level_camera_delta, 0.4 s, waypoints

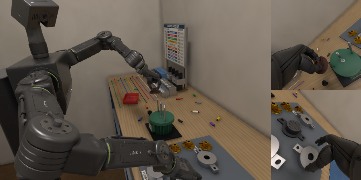R 114 542 447, 0 100 0, 98 0 22, 77, tips 12 -4 104, 20 85 105, 5 85 106, -8 36 47, -19 35 43. L 69 371 919, 1 100 0, -98 0 -22, 13, tips 13 -27 104, 20 -51 105, 6 -54 106, -9 -35 47, -18 -35 43. Base. Camera 604, -3 37 93, 100 9 0

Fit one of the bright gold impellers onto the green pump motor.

R551480578500500500476t501514500i500486500m500488500r500498509l501497507 L456504607500500501487t501486496i499506498m499509496r500500500l501500500 B500500500
